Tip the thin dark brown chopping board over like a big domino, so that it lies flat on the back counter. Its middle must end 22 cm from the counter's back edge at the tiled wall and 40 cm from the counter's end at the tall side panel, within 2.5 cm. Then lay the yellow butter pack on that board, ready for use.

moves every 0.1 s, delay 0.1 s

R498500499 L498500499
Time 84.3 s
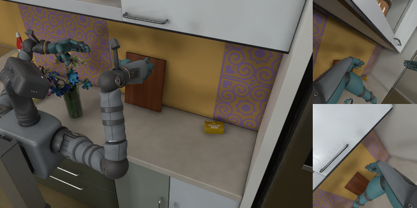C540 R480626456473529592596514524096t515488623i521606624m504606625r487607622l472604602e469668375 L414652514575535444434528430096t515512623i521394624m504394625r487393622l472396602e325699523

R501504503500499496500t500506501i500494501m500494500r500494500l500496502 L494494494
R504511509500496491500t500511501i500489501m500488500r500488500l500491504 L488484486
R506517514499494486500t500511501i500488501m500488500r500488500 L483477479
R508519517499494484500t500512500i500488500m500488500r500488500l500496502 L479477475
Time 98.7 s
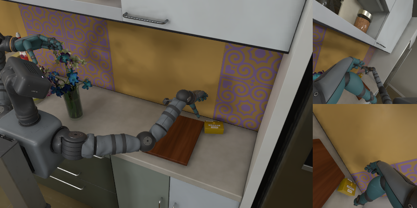C540 R558722509552585505521481596092t515493624i521600625m504600625r487601621l472601604e489704436 L393635489575535444434527430096t515512623i521394624m504394625r487393622l472396602e315684519

R523490505498505485500
R519491504499504487500
R510494502500503492500
hold
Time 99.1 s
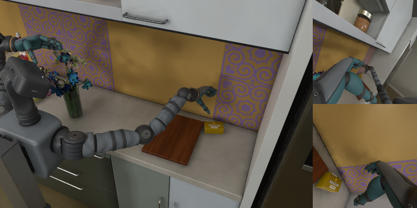C540 R569717511568573499524479595092t515493624i521600625m504600625r487601621l472601604e487702442 L393635489575535444434527430096t515512623i521394624m504394625r487393622l472396602e315684519

hold
hold
hold
hold
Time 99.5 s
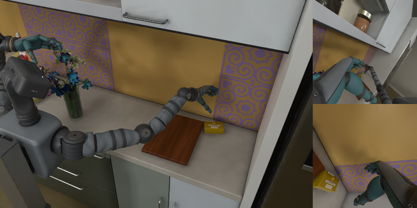C540 R569717511569572499524479595092t515493624i521600625m504600625r487601621l472601604e487702442 L393635489575535444434528430096t515512623i521394624m504394625r487393622l472396602e315684519

R497499499
R496499499
hold
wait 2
R497500499 L498501499
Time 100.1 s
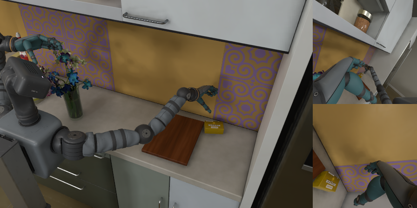C540 R569717511569572498524479595092t515493624i521600625m504600625r487601621l472601604e487702441 L393635489575535444434527430096t515512623i521394624m504394625r487393622l472396602e315684519

R497504499e500504501 L498505499e500507500
R498512499e500511502 L498512499e500514500
R499518499e499518503 L498519500e501521501
R498523499e499523503 L498524500e500526501
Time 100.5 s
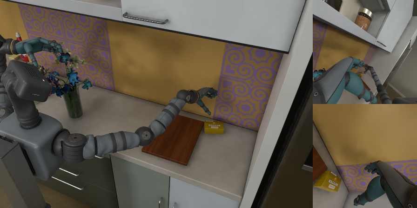C540 R569723511569572499524479595092t515493624i521600625m504600625r487601621l472601604e488707441 L393640489575535444434527430096t515512623i521394624m504394625r487393622l472396602e314689519

R497527499e499526502 L498528499e498529500
R497527499e499525502 L498527499e498528500
R498521499e499521503 L498523499e500524501
R499518499e499518503 L499519499e502520501
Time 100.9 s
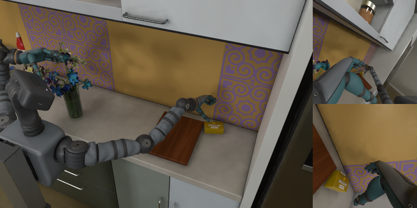C540 R568734511569572499524479595092t515493624i521600625m504600625r487601621l472601604e488718441 L393652489575535444434527430096t515512623i521394624m504394625r487393622l472396602e314701519

R498519499e499519503 L499519499e502521501
R498519499e499520503 L498520499e501521501
R498519499e499520503 L498520499e500521500
R498516499e499518503 L498516499e502518501
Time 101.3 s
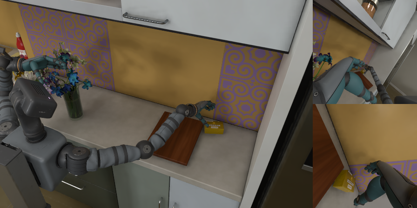C540 R569743511569572499524479595092t515493624i521600625m504600625r487601621l472601604e488727441 L393661489575535444434527430096t515512623i521394624m504394625r487393622l472396602e314710519

R498509499e499513504 L498510499e504512501
hold
hold
hold
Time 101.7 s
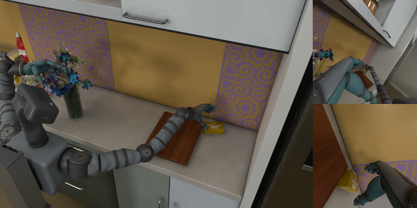C540 R569746511569572499524478595092t515493624i521600625m504600625r487601621l472601604e488731441 L393663489575535444434527430096t515512623i521394624m504394625r487393622l472396602e315712519

hold
hold
R502511503499499498500t500501500i500499500m500499500r500499500l500499500
R505522507499499496500
R504526506499499496500
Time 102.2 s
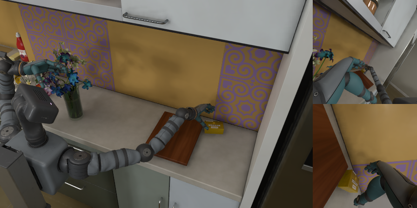C540 R570749512570571499523479595091t515494624i521599625m504600625r487600621l472599605e487732443 L393663489575535444434527430096t515512623i521394624m504394625r487393622l472396602e314713519

R501524503l500498501
R500521499
R498518499
R498511499
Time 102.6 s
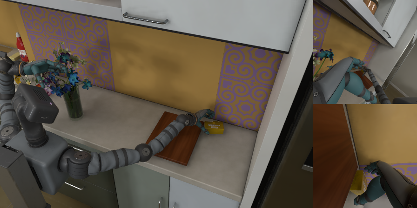C540 R571760514572569498522479595090t515494624i521599625m504599625r487600621l472598605e485736444 L393664489575535444434527430096t515512623i521394624m504394625r487393622l472396602e314713519

R498502499
hold
hold
hold
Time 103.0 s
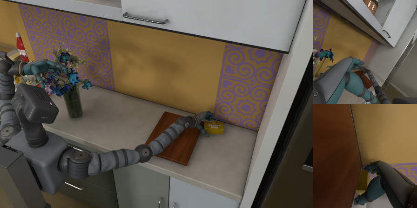C540 R571762514572569499522479595090t515494624i521599625m504599625r487600621l472597606e485736445 L393664489575535444434527430096t515512623i521394624m504394625r487393622l472396602e314713519

hold
Rt500506500i500494500m500495500r500493500l500485504
Rt500511500i500489500m500489500r500488500l500480504
Rt500512500i500488500m500488500r500487500l500484502
Rt500511500i500488500m500488500r500487500l500495500
